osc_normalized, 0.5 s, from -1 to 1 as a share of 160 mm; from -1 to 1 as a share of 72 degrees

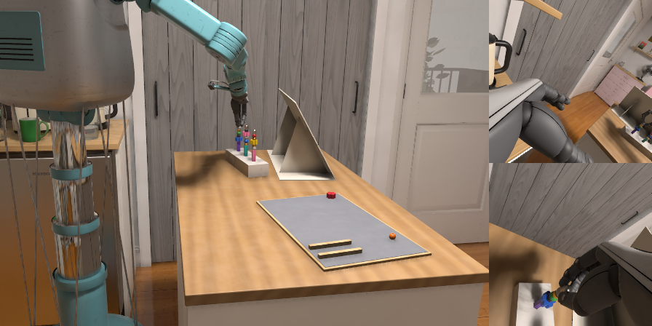R 444 -405 155, -1 0 -100, 100 4 -1, 4, tips 14 38 123, 23 57 125, 5 56 124. L 326 252 299, -8 -92 -37, -99 4 12, 96, tips 15 12 123, 21 -106 124, 4 -106 125. Base. Camera -1132 -957 463, 91 31 -27, 32 -95 2

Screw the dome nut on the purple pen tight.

[0.007, 0.006, 0.001, -0.002, -0.003, -0.776, 1.00, -0.002, -0.013, 0.011, 0.004, 0.008, 0.008, 0.001, 0.003, 0.009, 0.000, 0.000, 0.000, 0.000, 0.000, 0.000, -1.00, 0.000, 0.000, 0.000, 0.000, 0.000, 0.000, 0.000, 0.000, 0.000, 0.000, 0.000, 0.000]
